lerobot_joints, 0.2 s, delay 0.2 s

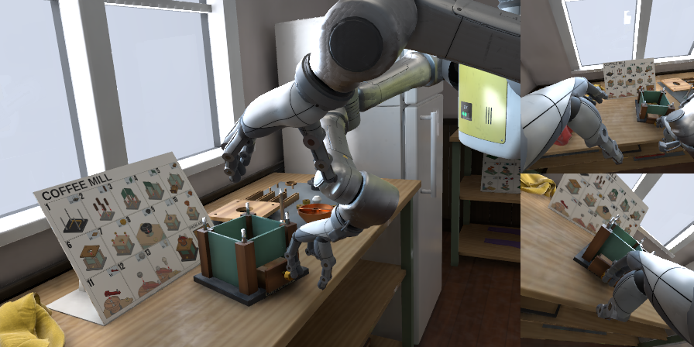R joints 84 -8 -89 61 -130 106 -47, 536 154 51, 12 -13 -98, 67 -72 18, 46, tips 13 19 134, 26 81 135, 7 82 136, -11 44 71. L joints 22 80 0 105 110 -67 13, 582 419 342, -9 -51 -86, -94 33 -10, 104, tips 9 10 133, 25 -112 135, 6 -113 135, -11 -113 131. Torso joints 751. Base. Camera 612 1021 473, 1 -97 -23, -100 1 -8
{"right_j1.pos": 83.9, "right_j2.pos": -7.8, "right_j3.pos": -89.1, "right_j4.pos": 61.1, "right_j5.pos": -129.7, "right_j6.pos": 106.1, "right_j7.pos": -47.1, "right_grip.pos": 45, "right_thumb_x.pos": 13.5, "right_thumb_y.pos": 19.4, "right_thumb_z.pos": 133.8, "right_index_x.pos": 25.9, "right_index_y.pos": 81.5, "right_index_z.pos": 135.4, "right_middle_x.pos": 7.2, "right_middle_y.pos": 82.3, "right_middle_z.pos": 135.6, "right_ring_x.pos": -10.7, "right_ring_y.pos": 43.7, "right_ring_z.pos": 70.8, "left_j1.pos": 22.5, "left_j2.pos": 79.7, "left_j3.pos": 0.1, "left_j4.pos": 105.3, "left_j5.pos": 110.2, "left_j6.pos": -66.8, "left_j7.pos": 12.7, "left_grip.pos": 100, "left_thumb_x.pos": 8.8, "left_thumb_y.pos": 9.9, "left_thumb_z.pos": 133.1, "left_index_x.pos": 24.9, "left_index_y.pos": -112.5, "left_index_z.pos": 134.8, "left_middle_x.pos": 6.5, "left_middle_y.pos": -112.6, "left_middle_z.pos": 135.3, "left_ring_x.pos": -11.3, "left_ring_y.pos": -113.1, "left_ring_z.pos": 131.3, "t1.pos": 751.3, "forward.pos": 0.0, "left.pos": 0.0, "turn_left.pos": 0.0}

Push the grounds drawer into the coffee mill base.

{"right_j1.pos": 83.9, "right_j2.pos": -6.6, "right_j3.pos": -89.3, "right_j4.pos": 61.7, "right_j5.pos": -129.6, "right_j6.pos": 105.5, "right_j7.pos": -47.4, "right_grip.pos": 45, "right_thumb_x.pos": 13.0, "right_thumb_y.pos": 19.4, "right_thumb_z.pos": 133.9, "right_index_x.pos": 26.0, "right_index_y.pos": 81.9, "right_index_z.pos": 135.4, "right_middle_x.pos": 7.2, "right_middle_y.pos": 82.2, "right_middle_z.pos": 135.6, "right_ring_x.pos": -10.7, "right_ring_y.pos": 43.7, "right_ring_z.pos": 70.9, "left_j1.pos": 22.5, "left_j2.pos": 79.7, "left_j3.pos": 0.1, "left_j4.pos": 105.3, "left_j5.pos": 110.2, "left_j6.pos": -66.8, "left_j7.pos": 12.7, "left_grip.pos": 100, "left_thumb_x.pos": 8.8, "left_thumb_y.pos": 9.9, "left_thumb_z.pos": 133.1, "left_index_x.pos": 24.9, "left_index_y.pos": -112.5, "left_index_z.pos": 134.8, "left_middle_x.pos": 6.5, "left_middle_y.pos": -112.6, "left_middle_z.pos": 135.3, "left_ring_x.pos": -11.4, "left_ring_y.pos": -113.1, "left_ring_z.pos": 131.3, "t1.pos": 751.3, "forward.pos": 0.0, "left.pos": 0.0, "turn_left.pos": 0.0}
